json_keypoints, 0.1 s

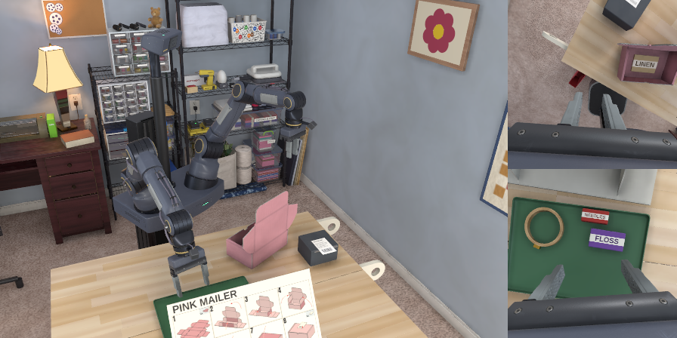R 631 -405 121, 29 -6 -96, -22 -98 0, 88. L 532 232 347, 0 0 -100, 0 -100 0, 30. Base. Camera 1508 -1100 1120, -59 66 -46, 74 67 1
{"right": {"points": [596.2, -397.2, 235.2, 642.7, -352.2, 120.7, 619.1, -457.1, 120.4]}, "left": {"points": [531.2, 231.6, 467.3, 531.5, 206.8, 347.2, 531.7, 256.9, 347.3]}, "base": [0.0, 0.0, 0.000]}

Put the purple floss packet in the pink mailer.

{"right": {"points": [617.0, -420.8, 225.9, 673.9, -385.0, 112.9, 633.9, -484.9, 112.4]}, "left": {"points": [531.5, 231.6, 467.1, 531.7, 206.9, 347.0, 531.9, 257.0, 347.1]}}
